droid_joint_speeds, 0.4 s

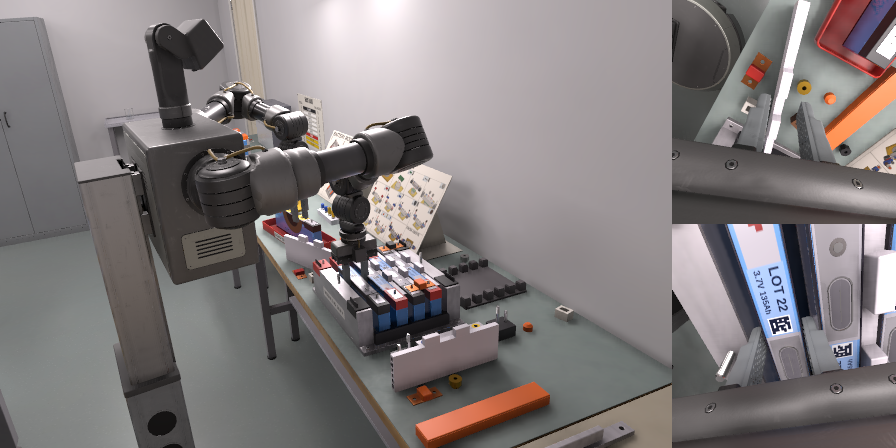R joints 95 0 -118 105 -62 -2 -71, 425 -29 83, 0 0 -100, 99 -10 0, 37. L joints 105 49 -117 124 -72 0 89, 429 326 164, 0 -1 -100, 96 28 0, 28. Torso joints 839. Base. Camera -150 -1124 726, 41 84 -36, 88 -46 -8

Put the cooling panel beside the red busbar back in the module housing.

[0.29, 0.07, 0.21, 0.19, -0.14, 0.25, 0.13, 0.67, -0.29, -0.04, -0.05, -0.13, 0.13, -0.26, -0.09, 0.75, 0.000, 0.000, 0.000, 0.000]
